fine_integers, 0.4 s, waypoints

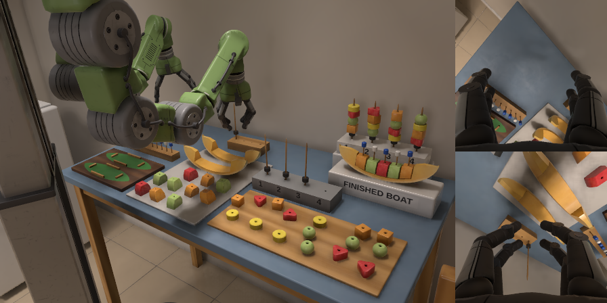R 460 140 145, 5 21 -98, -96 27 1, 30, tips 18 -23 147, 18 23 146, -18 23 147, -18 -23 146. L 362 479 174, 15 14 -98, 94 -31 10, 126, tips 18 74 147, 18 -74 147, -18 -74 147, -18 74 147. Base. Camera 37 -910 583, 31 85 -43, 92 -38 -8
46032,13996,14549,-17962,23582,2036,2994,1843,-2302,14655,1842,2293,14621,-1842,2284,14656,-1842,-2309,14634,36244,47913,17446,-25030,-18248,-3185,12610,1842,7400,14657,1842,-7408,14653,-1842,-7408,14653,-1842,7408,14653,0,0,0

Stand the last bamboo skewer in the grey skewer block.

49235,21240,8967,-17861,23473,2088,2954,1843,-2201,14655,1842,2309,14605,-1842,2222,14645,-1842,-2248,14623,36259,47912,17439,-25039,-18253,-3179,12610,1842,7401,14657,1842,-7408,14653,-1842,-7408,14653,-1842,7409,14653,8,3,0
